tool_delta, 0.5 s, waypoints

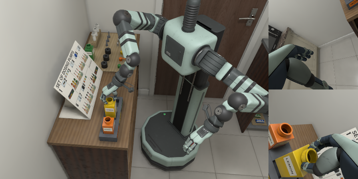R -128 886 753, -2 100 1, -94 -1 -33, 29, tips 13 19 104, 21 60 105, 5 62 105, -8 36 47. L 265 875 491, -1 100 -1, 87 1 50, 81, tips 13 10 103, 18 -89 104, 3 -89 105, -11 -90 102. Base. Camera 1067, 0 73 69, 100 0 0

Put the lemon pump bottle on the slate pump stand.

R500499511500500501485t502524492i498487497m500487496r500500500 L500500500500500500500 B500500500
